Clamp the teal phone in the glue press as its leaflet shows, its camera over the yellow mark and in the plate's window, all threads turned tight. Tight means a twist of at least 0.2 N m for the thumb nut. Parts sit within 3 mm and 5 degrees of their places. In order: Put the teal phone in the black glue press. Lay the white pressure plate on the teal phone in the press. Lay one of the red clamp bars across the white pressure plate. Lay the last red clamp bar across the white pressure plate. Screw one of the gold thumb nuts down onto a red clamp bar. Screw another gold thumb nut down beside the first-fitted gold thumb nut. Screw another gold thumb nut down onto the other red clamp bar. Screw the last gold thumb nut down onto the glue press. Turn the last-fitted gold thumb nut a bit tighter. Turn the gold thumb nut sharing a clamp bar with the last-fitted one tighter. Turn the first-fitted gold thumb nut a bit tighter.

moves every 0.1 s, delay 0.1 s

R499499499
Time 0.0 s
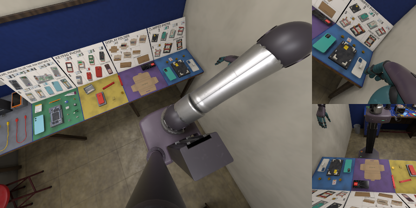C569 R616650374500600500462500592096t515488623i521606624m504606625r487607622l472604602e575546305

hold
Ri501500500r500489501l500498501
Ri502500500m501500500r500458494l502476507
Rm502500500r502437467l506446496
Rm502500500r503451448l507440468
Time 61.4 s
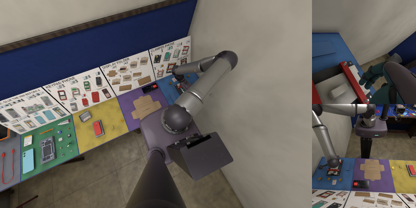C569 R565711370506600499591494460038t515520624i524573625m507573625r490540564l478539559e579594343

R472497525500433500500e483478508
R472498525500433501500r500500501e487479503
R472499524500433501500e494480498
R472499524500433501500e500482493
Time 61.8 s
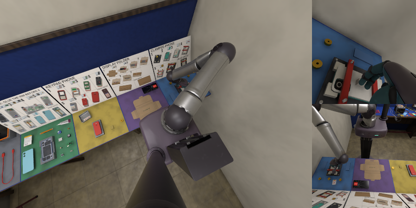C569 R556710379505600503593495536038t515520624i524573625m507573625r490540566l478539559e574587345

R472500524500433500500e506485490
R473502525500434500500
R474505524500435500500
R475509524500437500500e520506486
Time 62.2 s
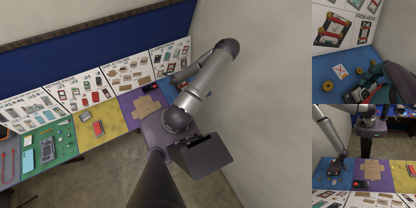C569 R546711388502600504541495591038t515520624i524573625m507573625r490540566l479539559e576583342

R478513521500442500500
R483515518500450500500
R488514513500463500500
R493510509500476500500
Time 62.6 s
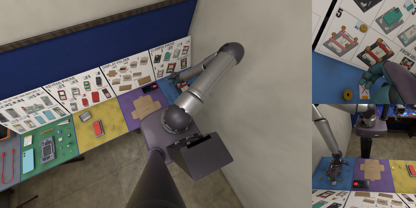C569 R538715395500600504476496597038t515520624i524573625m507573625r490540566l479539559e582589339

R497506504500487501500
hold
hold
hold
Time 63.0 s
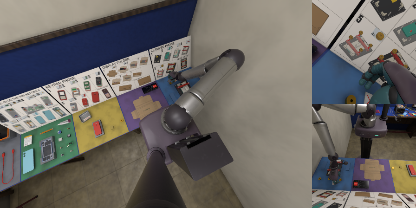C569 R537717397499600503460497592038t515520624i524573625m507573625r490540566l479539559e585593337

hold
R500502500
R500506499
R500511499500499500500
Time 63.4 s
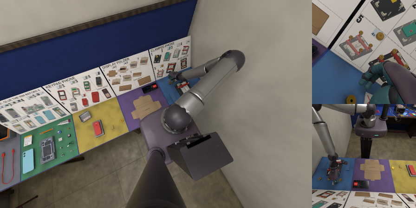C569 R537718397498600503461496592038t515520624i524573625m507573625r490540566l479539559e585594337

R501515498
R501518498
R501520498
R501519498
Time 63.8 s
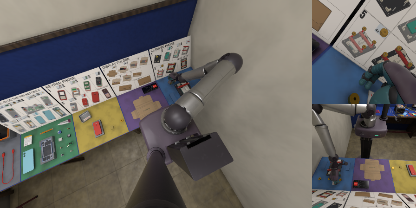C569 R537724397498600503460496591038t515520624i524573625m507573625r490540566l479539559e586599337

R500516498t500506500i500494500m499495500
R500511499t500512500i500488500m499489500
R500507499t500512500i500488500m500489500
R500503499500499499500t501503500i500499500m500499500
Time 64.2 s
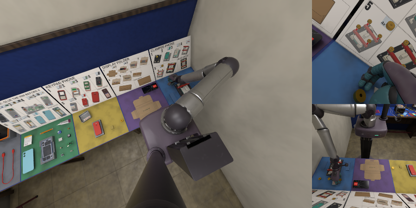C569 R537728397498600503460496591022t515528625i524565626m506565625r490540566l479539559e587604337

Rt501506498i499499499m500500499r500500499l500500499
Rt502512496i499496498m500497498r500500497l501500497
Rt502514495i499493497m500494497
Ri499492498r500500497l501501497
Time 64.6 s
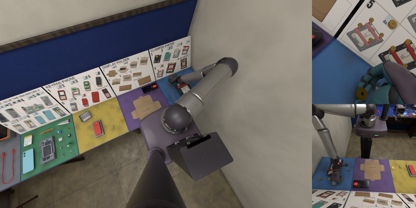C569 R538729397499600503459497591018t515531624i524565625m506565624r490540564l479539557e586604338

Rt501511497i499491498m500494498r500500497
R499499499t500508498i499492498m500496499r500500497l500501498
Rr500500497l500500498
R499498499i499494498r500501497l500500498
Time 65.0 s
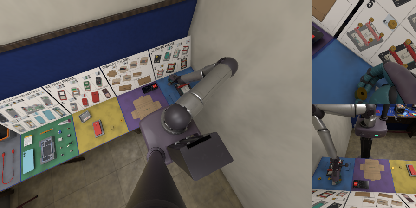C569 R538729397499600503459497591018t515531624i524564625m506564624r490540560l479540554e586604338

R500495499l500501498
R500488498500498500500
R502481497500493500500r500501498l500501498
R504474495500484500500
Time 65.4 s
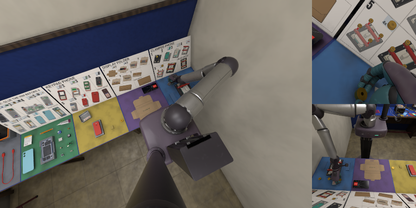C569 R538726397499600503457497590018t515531624i524564625m506564624r490541557l478541552e587602337

R507470492500473501500
R510470489500461501500r499501499l500501500
R514472487500451500500t501511497i499493498m500496499r499502499e535529452
R517476486500444500500t501513496i499492498m500495498e524534465
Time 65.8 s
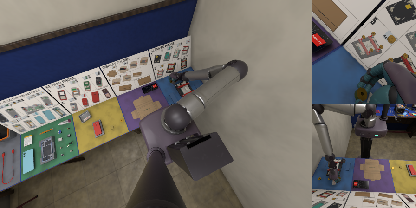C569 R539718394498600502431497572018t515531624i524564625m506564624r490542556l478542551e597604324

R518480485500440500500t502515496m499494498
R517485485500438501500
R517490484500438501500i498491498
R516494485499438501500m500494498
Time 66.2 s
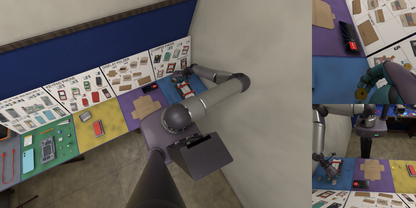C569 R545712390497600501401497512017t515531624i524564625m506563624r490543556l478542551e599613321

R515497485499438500500
R514501485499438500500e473506537
R514504485499440500500e473504534
R513506486499446500500e475503530
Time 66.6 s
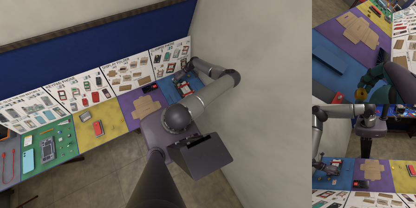C569 R551711385497600499418497444017t515531624i524564626m506563624r490543556l478542551e591615332

R511508488499455499500e479503524
R508508491499467499500
R504507494499479499500
R502505497499489500500t501512496i499492497m500495498
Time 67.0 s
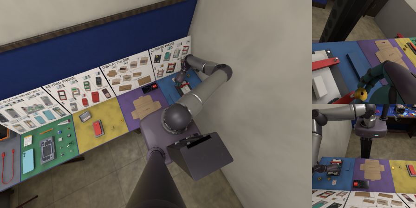C569 R555714381498600497455497411017t515531624i524564626m506563624r490543556l478542551e586616339

Rt500509498i499493498m500497499
hold
hold
Rt501511497
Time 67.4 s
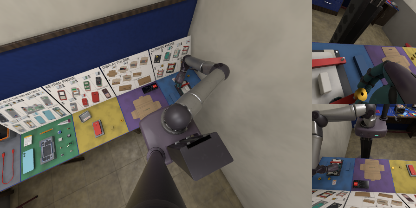C569 R555715381498600496461496408018t514530624i524564625m506563624r490543556l478542551e585616340

hold
hold
R500500498
hold
R500502498
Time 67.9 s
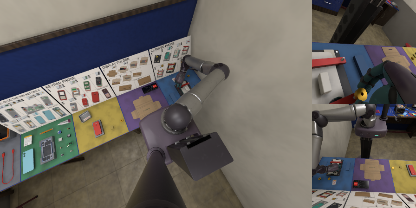C569 R555715381498600496461496408018t514531624i524564625m506563624r490543556l478542551e585616339

R500503499
R499504499
R499503499
R499502499
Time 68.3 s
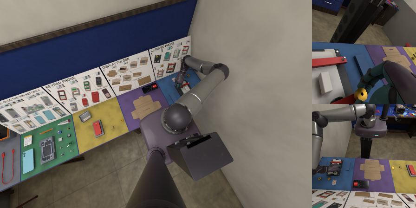C569 R555716381498600496460496408018t514531624i524564625m506563624r490543556l478542551e584617340

hold
hold
hold
R500501498501500499500
R500502499
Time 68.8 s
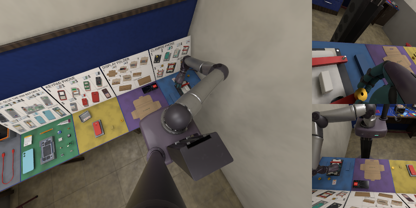C569 R555717381498600496460496408018t514531624i524564625m506563624r490543556l478542551e584617340

R500503499
R500502499500502500500
R500501499500511500500
R500500499500525500500
